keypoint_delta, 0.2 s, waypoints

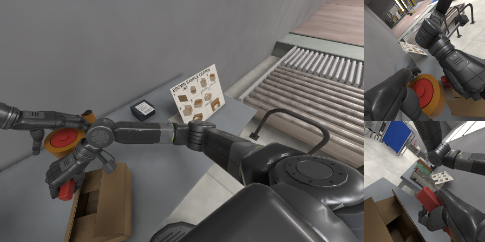R -343 470 151, -28 95 -16, -71 -32 -62, 0, tips 22 43 119, 21 45 104, 6 31 77, -9 26 75, -23 26 72. L -382 391 278, 0 100 0, -80 -1 -60, 96, tips 15 29 114, 21 -122 114, 4 -122 115, -13 -123 111, -29 -119 91. Base. Head -32 46. Camera 701, 0 72 69, 100 0 0

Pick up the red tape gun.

R501499499499500503499500503t511527484i499491490m500500495r500500496l501499495 L499480500501501500500500501t500500500i500500500m500499500r500500500l500500500 B500500500 E501500
